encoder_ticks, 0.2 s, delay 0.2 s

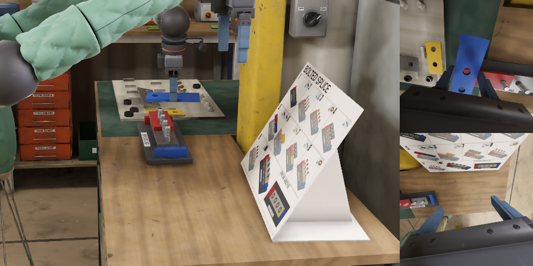R joints 162 73 -134 87 -74 116 -170, 604 -713 331, 0 0 -100, 0 -100 0, 110. L joints 119 9 -102 102 -65 84 74, 616 -185 109, 3 11 -99, -23 -97 -11, 54. Torso joints 479. Camera 164 -1978 581, 27 91 -30, 96 -28 3
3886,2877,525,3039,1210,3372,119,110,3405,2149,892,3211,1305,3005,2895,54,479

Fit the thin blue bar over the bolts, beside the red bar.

3887,2876,525,3039,1211,3372,119,110,3387,2107,928,3187,1285,3007,2722,44,477
